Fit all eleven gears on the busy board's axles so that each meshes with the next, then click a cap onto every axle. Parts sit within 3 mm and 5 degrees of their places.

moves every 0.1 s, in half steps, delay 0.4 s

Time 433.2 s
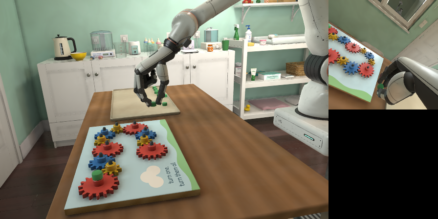C518 R481560463501600501400501493013t521548677i534582678m508582678r486560580l469559572e609457472

R473498399496486502500
R475498401496486502500
R475498399498488500500
R473498399498488500500
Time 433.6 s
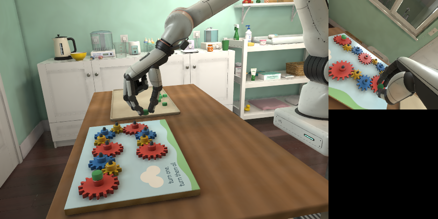C518 R475560440500600501401501483013t521548677i534582678m508582678r486560580l469559572e602461466

R473498401498488502500
R475498401498488502500
R475498401498488502500
R475500403496488502500
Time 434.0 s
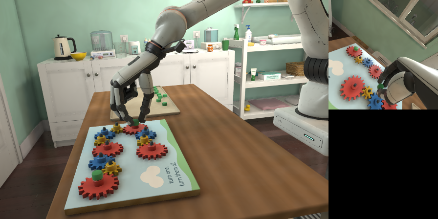C518 R469560418501600501404501473013t521548677i534582678m508582678r486560580l469559572e593467458

R476502415496490502500
R481506431498494502500
R488512453498496502500
R493514476
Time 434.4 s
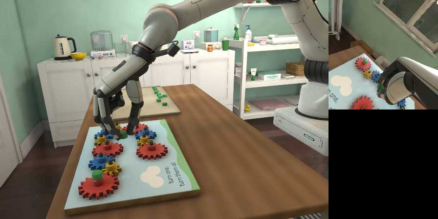C518 R463560396501600501407501464013t521548677i534582678m508582678r486560580l469559572e585476449

R498512494
hold
hold
R500496502
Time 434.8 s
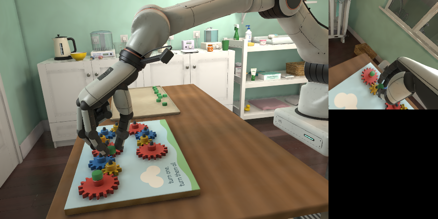C518 R460563382501600501408501460013t521548677i534582678m508582678r486560580l469559572e580484443

Ri498493498m500496499r500501499
R500500504
R500506508
R500512508
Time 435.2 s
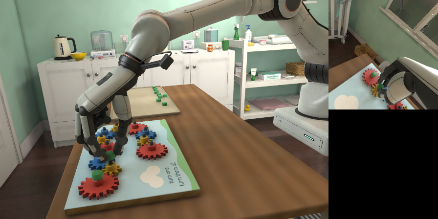C518 R459564381500600500408500460013t521548677i534582678m508582678r486560580l469559572e580484443

R500512506
R502512504
R502512502
R502514502
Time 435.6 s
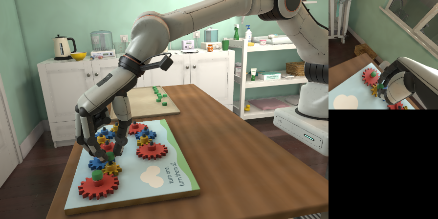C518 R459565382500600500408500460013t521548677i534582678m508582678r486561579l469559572e580484444

R500512502
R502512502
hold
hold
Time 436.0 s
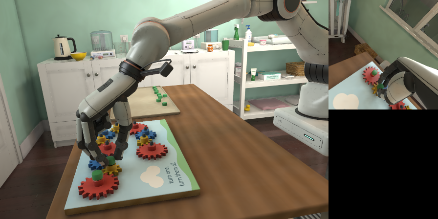C518 R459568382500600500408500460013t521547677i534582678m508582678r486561579l469559572e579485444

R500508502t501515496i499492497m500495498r500500501l501500501
Rt502526491i497487495m500490495r500500502l501499502
R500514502t504538485i496481493m499485493r500500501
R502518502i496482493l501500500
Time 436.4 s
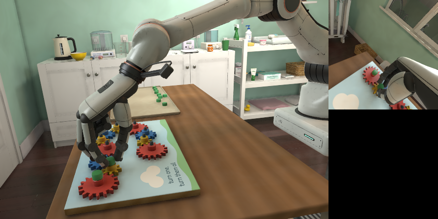C518 R459569382500600500408500460013t521547677i534582678m508582678r486561579l469559572e579485444

Rt505538485r500500499l500501499
Rr499501498
R500510504
R500502504
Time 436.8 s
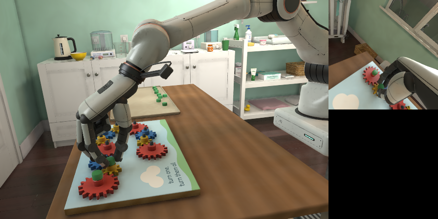C518 R459569382500600500408500460011t520548677i533580678m508580677r486561581l469559574e579485443

R500496504
R500490502
R500490502
hold
hold
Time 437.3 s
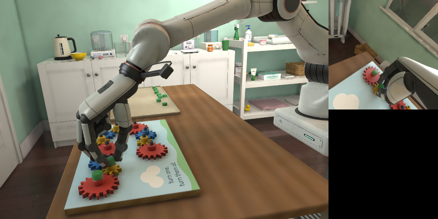C518 R459569382500600500408500460011t520548676i534581678m508580677r485561580l468560572e579485444

R500490504t502519494i498491497m500493497
Rt500499500i500499500m500499500
Ri500501500m500501500
Rt500499500m500501500
Rt500499499i499501499m500502499
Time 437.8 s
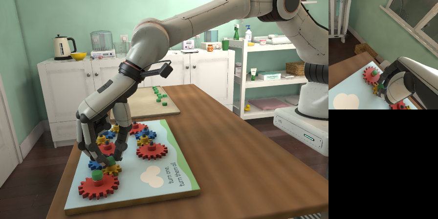C518 R459568382500600500408500460011t520548676i534581678m508581678r485561580l468560572e579485444

Rt500498500i500502500m500503500
Rt500495500i500508500m500507500r500497504l501497503
Rt501497500m501506500r500498504l500498504
Ri500504500r500497509l501497508
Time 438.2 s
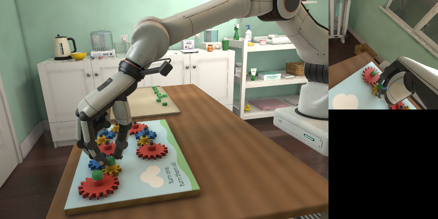C518 R459567382500600500408500460015t520546677i534583678m508582678r485561580l468560572e579484444

Rm501502500r500500506l501500505
R502488502r500499504l501500503
R502472502r500500503l501500502
R505466522r500500503l500500502
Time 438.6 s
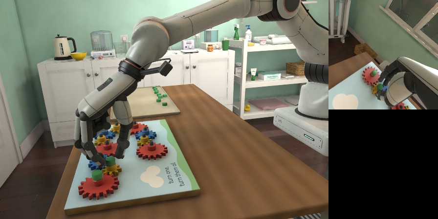C518 R459567382500600500408500460026t521542676i534590678m508589678r485558585l469557577e579485444

R515474555500504500500r500500503l500500502
R520484587500508500500r500500503l501500502
R525490601500512500500r500499502
R527496607500512500500
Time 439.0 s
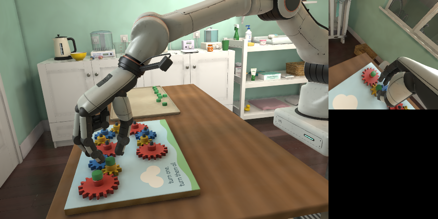C518 R459563384500600500408500460026t521543676i534590678m509590678r485558591l469556582e581483445

R527498607500512498500l500499501
R527498609500514498500
R527498607502514498500
R527498607502514498500
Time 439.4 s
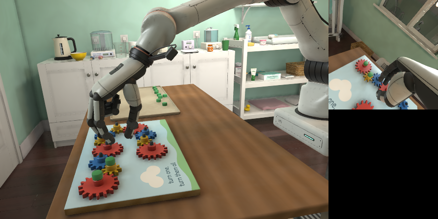C518 R464561404499600500406499467026t521542676i534590678m509590678r486557593l470556584e589471454

R525498607502514498500
R525498609502514498500
R527498605502514498500
R527498607502514498500
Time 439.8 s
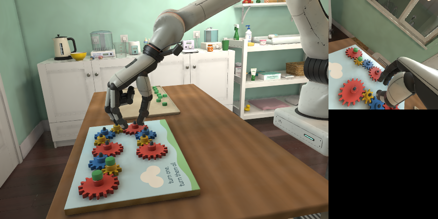C518 R470561427499600499403499477026t521542676i534590678m509590678r486557594l469555584e597464463

R527498607502514500500
R525498607502514500500
R525498605502514498500
R525498607502516498500
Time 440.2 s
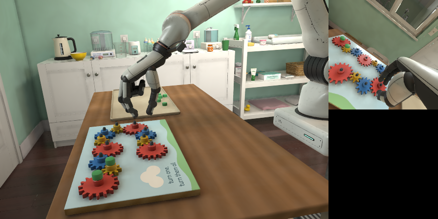C518 R476561450500600499401500488026t521542676i534590678m509590678r486557594l469555584e604459470

R527500607502514498500
R527498607502514498500
R525498607502514500500
R525498607502514500500
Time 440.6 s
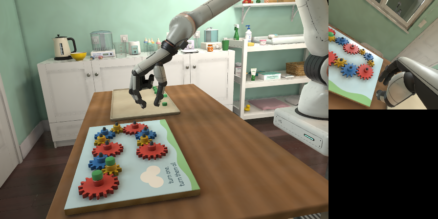C518 R481561474499600499400499499026t521542676i534590678m509590678r486557594l469555584e610456476

R527498607502514500500
R527504603502512498500
R525514601502512498500
R522526585502510500500
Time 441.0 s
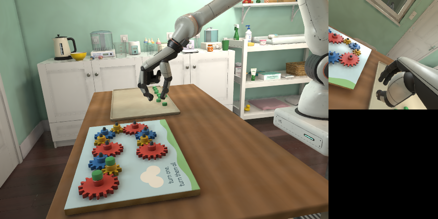C518 R487561497499600499400499510026t521542676i534590678m509590678r486557594l469555584e613455480

R517538563502508500500
R510540538502506500500
R505532516
R502518504
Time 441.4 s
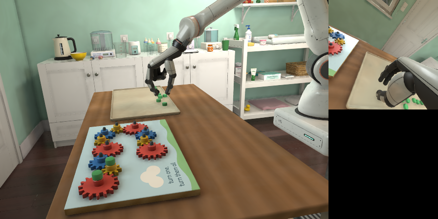C518 R492564518500600499402500518026t521542676i534590678m509590678r486557594l469555584e613456485

R502506500
hold
hold
hold
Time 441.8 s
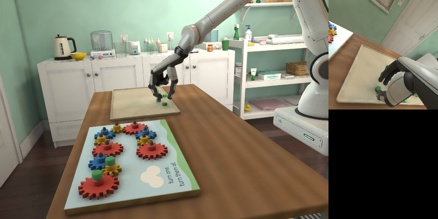C518 R493571523500600499402500521026t521542676i534590678m509590678r486557594l469555584e611457487

R502514502
R500528504
R500528504
R502516502
